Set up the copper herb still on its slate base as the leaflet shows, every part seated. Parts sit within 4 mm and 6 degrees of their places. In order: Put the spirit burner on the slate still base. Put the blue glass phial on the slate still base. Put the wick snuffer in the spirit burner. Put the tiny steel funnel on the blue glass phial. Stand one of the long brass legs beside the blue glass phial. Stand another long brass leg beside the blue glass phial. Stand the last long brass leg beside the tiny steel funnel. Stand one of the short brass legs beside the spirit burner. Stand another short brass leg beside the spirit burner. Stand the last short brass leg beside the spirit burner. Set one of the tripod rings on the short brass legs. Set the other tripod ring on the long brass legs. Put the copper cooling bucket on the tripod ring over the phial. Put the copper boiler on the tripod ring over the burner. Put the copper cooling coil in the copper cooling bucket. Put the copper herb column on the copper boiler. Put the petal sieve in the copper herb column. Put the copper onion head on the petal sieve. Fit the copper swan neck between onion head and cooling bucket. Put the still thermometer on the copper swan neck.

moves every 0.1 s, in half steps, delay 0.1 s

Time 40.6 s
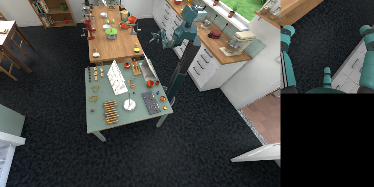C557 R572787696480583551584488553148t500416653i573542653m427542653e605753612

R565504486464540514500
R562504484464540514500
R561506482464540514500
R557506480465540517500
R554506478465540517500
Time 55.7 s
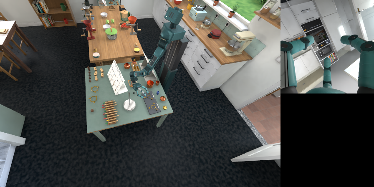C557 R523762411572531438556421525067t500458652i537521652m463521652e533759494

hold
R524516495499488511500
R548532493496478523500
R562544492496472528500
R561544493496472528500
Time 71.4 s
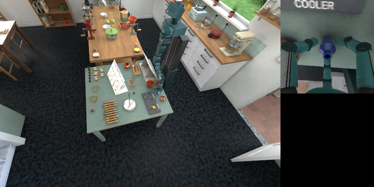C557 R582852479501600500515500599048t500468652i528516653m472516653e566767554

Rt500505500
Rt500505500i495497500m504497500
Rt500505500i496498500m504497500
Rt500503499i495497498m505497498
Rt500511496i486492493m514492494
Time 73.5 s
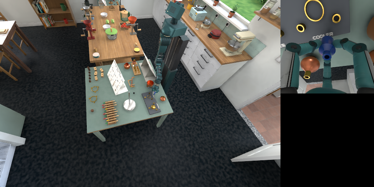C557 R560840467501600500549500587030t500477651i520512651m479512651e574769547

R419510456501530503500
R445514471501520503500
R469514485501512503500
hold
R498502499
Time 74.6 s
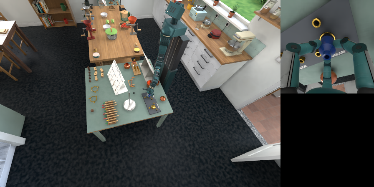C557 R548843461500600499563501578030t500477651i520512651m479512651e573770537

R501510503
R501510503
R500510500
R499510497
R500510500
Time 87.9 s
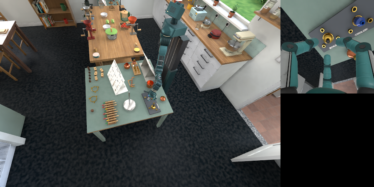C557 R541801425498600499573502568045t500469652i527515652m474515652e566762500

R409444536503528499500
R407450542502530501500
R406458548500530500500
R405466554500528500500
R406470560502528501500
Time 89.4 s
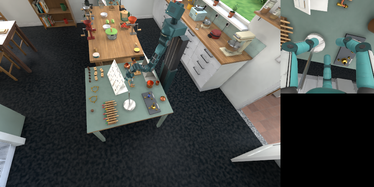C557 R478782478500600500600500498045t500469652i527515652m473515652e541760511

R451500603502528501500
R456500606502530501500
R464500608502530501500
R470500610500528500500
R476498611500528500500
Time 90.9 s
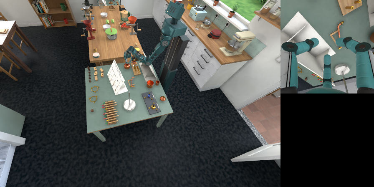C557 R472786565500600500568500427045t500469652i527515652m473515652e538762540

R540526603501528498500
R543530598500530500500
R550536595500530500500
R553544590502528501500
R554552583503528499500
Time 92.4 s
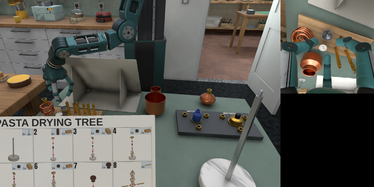C531 R408614427500600500593499463045t500469652i527515652m473515652e482543449

R500528502
R502512500500502500500
R502502500
hold
hold
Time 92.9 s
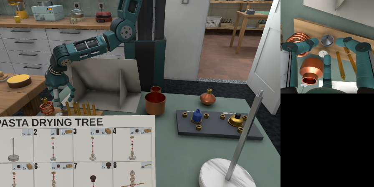C531 R408618427500600500592500461045t500469652i527515652m473515652e481543449

hold
R500510500
R500522502
R500534502
R500538500502500500500
R500534498
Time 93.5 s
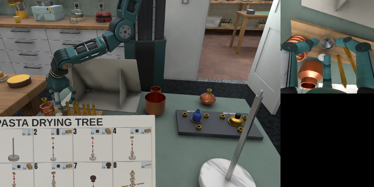C531 R408625427500600500592500461045t500469652i527515652m473515652e478542447

R500524498
R500512500
hold
Rm498501501
Rt500502500i498499500m500500501
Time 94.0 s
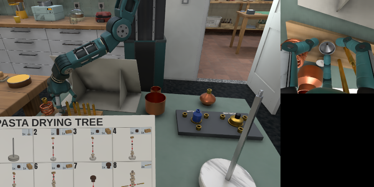C531 R408627427500600500592500461044t500469652i527515652m474515652e477541447

Rt500504500i496498500m503498501
Rt500504500
Rt500504500i496498500m504498500
Rt500502500i499499500m501499500
Rt500506498i492495497m509495496
Rt500516493i480488490m521488489
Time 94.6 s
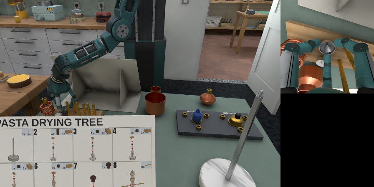C531 R408627427500600500592500461035t500474652i523513652m478513653e477541447

Rt500524488i470483481m531482480
Rt500525487i470482480m530482480
hold
hold
R500492500t500523488
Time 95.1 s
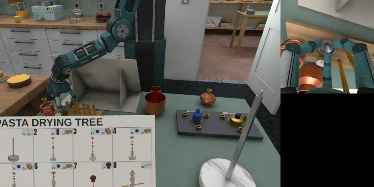C531 R408627427500600501592500461030t500476651i520512651m480511651e477541447

R500484500
R500468500500498500500
R500450496500494500500
R505428490500486500500
R512412483500478500500
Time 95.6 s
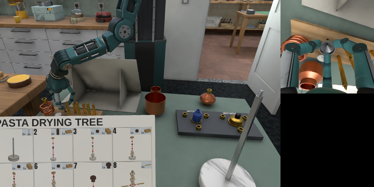C531 R408619426500600500593500463030t500476651i520512651m480511651e481543449

R519406470500472500500
R526408454500470500500
R536418439500468498500
R547428430500468498500
R555442425500468498500
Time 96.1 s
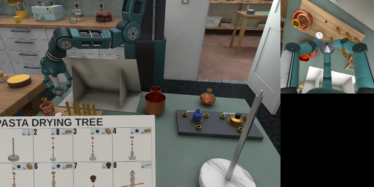C531 R414597416499600500599501488030t500477651i520512651m480511651e488544449

R563452421500470500500
R569462422500470500500
R575470425498468498500
R581478427498468498500
R587484430500468498500
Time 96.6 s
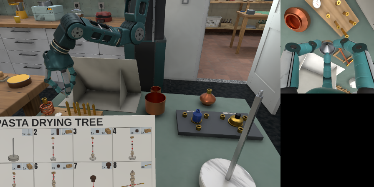C531 R434586395499600500598501518030t500477651i520512651m480511651e493545446

R590488436500470498500
R594492440500470498500
R599494445498468498500
R603496451498468498500
R604498459498470498500
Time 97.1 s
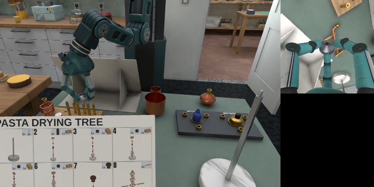C531 R455583381499600500591501542030t500477651i520512651m480511651e499545445

R606500466500470500500
R607500472500468500500
R608500478500468498500
R612500486500470498500
R613500492500470498500
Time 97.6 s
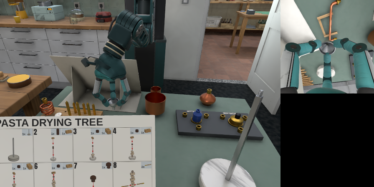C531 R486583373499600500574501567030t500477651i520512651m480511651e504546447

R612500500498468498500
R610500508498468498500
R609500516500468498500
R608500522500470498500
R608500530500470498500
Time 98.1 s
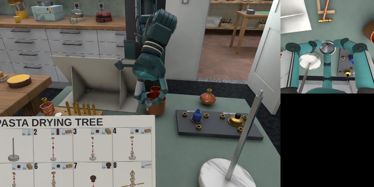C531 R511583375499600500555501584030t500477651i520512651m480511651e508546451

R607500536500470498500
R602500544502468498500
R600502549502468498500
R595504557500468498500
R591508563500470498500
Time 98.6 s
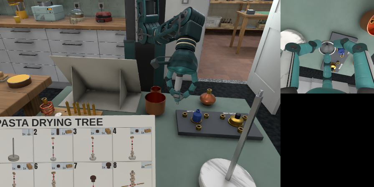C531 R538584385499600500530501595030t500477651i520512651m480511651e510547455

R584516568500470498500
R578528571502468498500
R566546568502468498500
R555564561502470498500
R538576546500472498500
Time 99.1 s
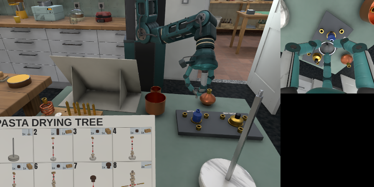C531 R558591402499600499503501600030t500477651i520512651m480511651e507547460

R523578530500476498500
R511562515502486498500
R503540506502492498500
R500518500
R498508500
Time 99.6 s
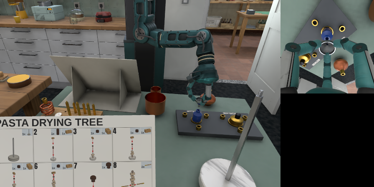C531 R562606408499600500488500599030t500477651i520512651m480511651e505547461

hold
hold
hold
R502502500
R502506500498500500500
R502508500498500502500
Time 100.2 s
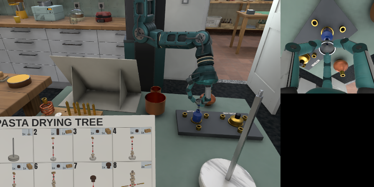C531 R562607408500600500488500599030t500477651i520512651m480511651e505547461

R500510500
R502512500
R500512500
R500512500
R500512500
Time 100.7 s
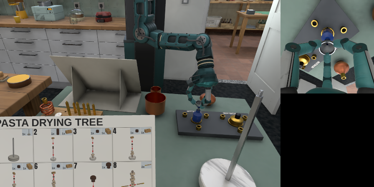C531 R563609408499600499488501599030t500477651i520512651m480511651e505547461

R500512500
R500510500
R500510500
R500508500
R500506500
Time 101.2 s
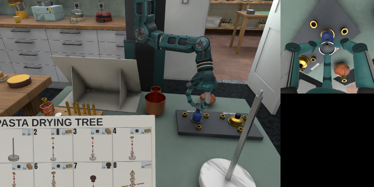C531 R563612408499600499488501599030t500477651i520512651m480511651e506547461

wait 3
Rt500512495i484490492m516491492
Rt500501500i499500500m501500500
Rt500499500i501500500m499500500
Rt500499500i501501500m499501500
Rt500498500i501501500m499501500
Rt500498500i502501500m498501500
Rt500494500i505503500m495503500
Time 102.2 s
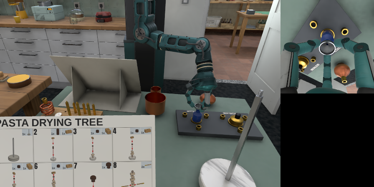C531 R562613408499600499488501599037t500473652i524514652m477513652e505547461

Rm495503500
hold
Rt500499501
hold
Rt500500501i501500501
R500494498
R498484498500502500500
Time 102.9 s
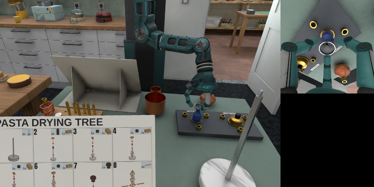C531 R562612408499600499488501599048t500468653i528516653m472516652e505547461

R491472489500506500500t500506500i495497500m504498501
R480460476500514500500m508495501
R462458456500522500500t500506500i495497500m505497501
R443468439500530500500t500505500i495497500m505497500
R426482427500536500500t500501499i499499499m502499499
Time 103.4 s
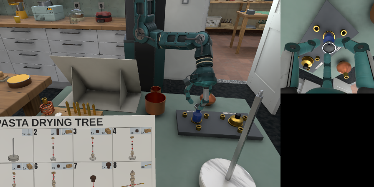C531 R557604402499600499499501600035t500474653i523514653m478513653e506547461

R417490424500538500500t500508497i491495496m511494495
R410494429500538502500t500502500i498499500m502499500
R406496435500538502500t500506498i492495497m508496497
R401498443500538502500t500512495i485491492m515492492
R396498450498538502500t500498501i502501501m497502501
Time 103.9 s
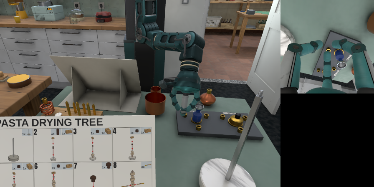C531 R532602383500600501535500594013t500483650i513507649m488507649e507547457

R393496458498536502500
R391496464498536502500
R390496472500538502500
R387498480500538502500
R387498488500538502500
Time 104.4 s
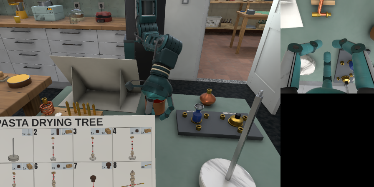C531 R508601375500600500561500579027t500478652i519511652m481511652e507547453

R384496495500538502500
R385496504500538502500
R386496512500536502500
R388498518500536502500
R387496524500538502500
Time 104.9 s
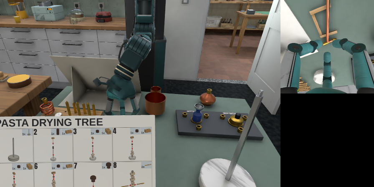C531 R476600376500600500585500553028t500478652i519511652m481511652e503546450

R391496532500538502500
R394496540500538502500
R395498547500538502500
R399498553500538502500
R402496559500536502500
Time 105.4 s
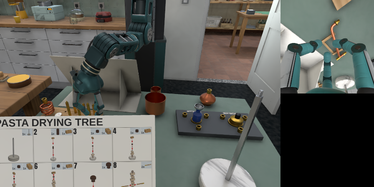C531 R449600386500600500598500521028t500478652i519511652m481511652e498546448

R406496564502536502500
R411496570502538502500
R415498575500538500500
R423500575500534500500
R433504568502530502500
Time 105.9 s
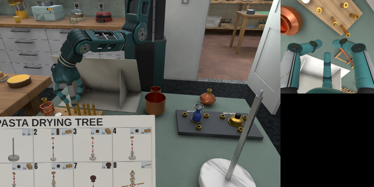C531 R426599404501600499599499489028t500478652i519511652m481511652e491545448

R453508552502524502500
R473510532502514502500
R487508513500506502500
R496504504
hold
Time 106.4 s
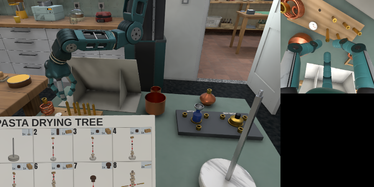C531 R419601412500600500597500477028t500478652i519511652m481511652e489545448

hold
R502514500
R502528502502500498500
R502540502
R500542500t500502500i498499500m502499500
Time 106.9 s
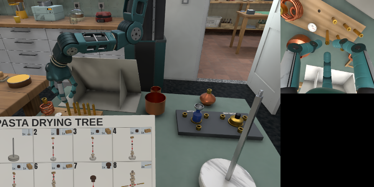C531 R419607412501600501597500478028t500478652i519511652m481511652e488544448

R502538500t500504499i496498499m504498499
R502530500t500512495i486492493m514492493
R500516500t500501500i499499500m501499500
R500506500t500507497i491495496m509495496
Rt500494503i507504504m493504504
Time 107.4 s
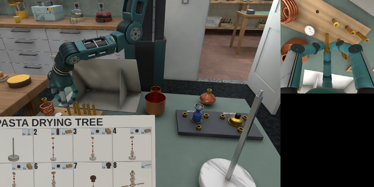C531 R419612412500600501597500477013t500484651i512507650m488507650e488544448

Rt500498502i503502503m497502503
Rt500500501i500500501m501500500
Rt500513494i484491491m517490491
Rt500501500i499499500m501499500
Rt500498501
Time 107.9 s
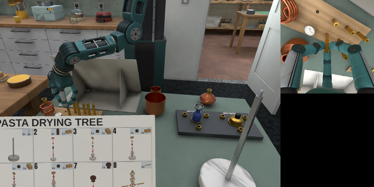C531 R419612412500600501597500477008t500486651i511506650m490506650e488544448

Rt500507497i491495495m508495495
Rt500519490i478487485m522487485
Rt500524486i472484478m528484478
Rm526485479
Rt500521487
